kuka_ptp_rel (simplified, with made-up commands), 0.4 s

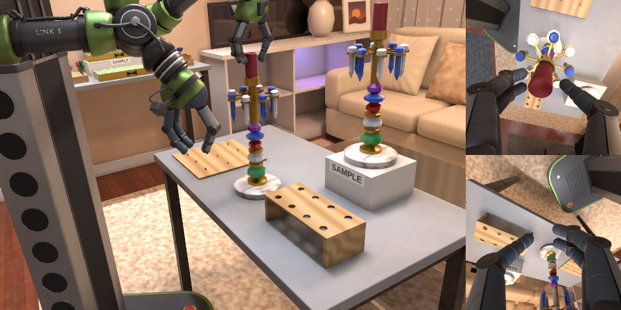R joints -16 -41 129 -24 -54 -127, 281 -181 269, 7 16 -99, -91 42 0, 27, tips 0 -23 146, 12 21 147, -12 21 146. L joints -21 -7 127 -29 -98 -134, 411 141 383, -7 -4 -100, 81 57 -8, 46, tips 0 32 145, 12 -31 147, -12 -31 147. Torso joints 827. Base. Camera 379 -888 538, -3 92 -39, 100 1 -7

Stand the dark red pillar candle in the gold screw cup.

R: PTP_REL {A1 -0.14, A2 -0.04, A3 0.03, A4 -0.11, A5 -0.04, A6 0.17}
R: GRIP(26.6)
L: PTP_REL {A1 3.91, A2 -3.26, A3 3.99, A4 1.58, A5 0.97, A6 -3.31}
L: GRIP(48.3)
